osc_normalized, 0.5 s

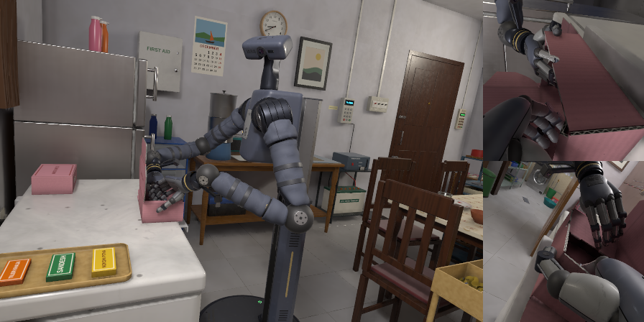R 431 -7 846, -17 30 -94, -18 93 33, 14, tips 71 78 79, 21 106 124, 0 108 124, -13 107 122, -29 104 101. L 422 183 905, 70 11 -70, -26 96 -11, 51, tips 14 -15 125, 21 -85 125, 4 -77 125, -12 -76 121, -27 -78 109. Base. Camera 313 1218 1281, -15 -97 -19, -99 13 10

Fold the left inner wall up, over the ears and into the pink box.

[0.000, 0.000, 0.000, 0.000, 0.000, 0.000, 1.00, 0.022, -0.006, -0.005, 0.000, 0.000, 0.000, 0.045, -0.016, 0.021, 0.000, 0.000, 0.000, -0.014, -0.007, 0.001, 0.000, 0.000, 0.000, 0.000, 0.000, 0.000, 0.01, 0.000, 0.000, 0.000, 0.000, 0.000, 0.000, 0.000, 0.000, 0.000, 0.000, 0.000, 0.000, 0.000, 0.000, 0.000, 0.000, 0.000, 0.000]
